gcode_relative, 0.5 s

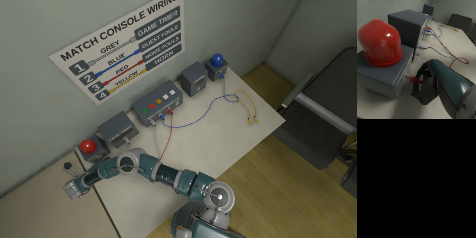R 648 -109 34, 34 -23 -91, -54 -84 1, 2, tips 17 34 106, 19 59 108, 6 45 64, -10 43 57, -22 41 52. Base. Camera 164 -135 1042, 18 -33 -92, -92 -38 -4

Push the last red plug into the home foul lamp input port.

G91 G1 X14.0 Y-7.6 Z0.2 A0.0 B0.0 C0.0 S0.0
M100 (thumb) 1.6 7.8 -4.8
M100 (index) 1.8 -7.6 -6.2
M100 (little) -0.4 0.3 -1.2
